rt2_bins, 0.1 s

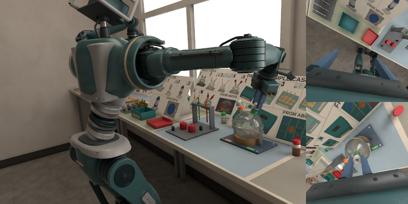R 450 -403 187, 17 35 -92, -55 -74 -38, 23. L 359 258 379, 0 0 -100, 7 -100 0, 110. Base. Camera -470 -842 448, 63 74 -23, 75 -66 -9

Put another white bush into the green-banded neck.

0 128 128 128 128 128 128 255 128 128 128 128 128 128 0 128 128 128
